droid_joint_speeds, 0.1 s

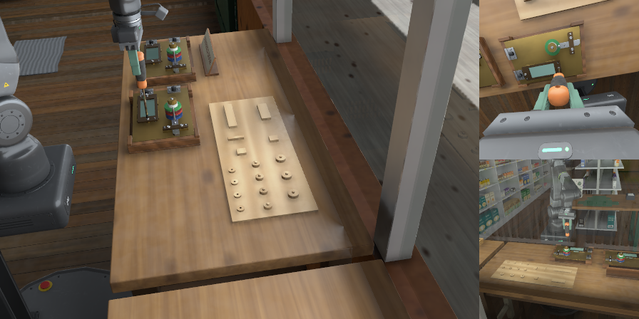R joints -38 14 103 0 63 44, 380 165 198, 0 0 -100, -10 -99 0, 31. Torso joints 503. Base. Camera 479 -1080 815, 10 79 -61, 99 -16 -4

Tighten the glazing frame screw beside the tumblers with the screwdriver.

[-0.01, 0.00, 0.00, 0.01, 0.00, 2.09, 1.00, 0.000, 0.000, 0.000, 0.00]
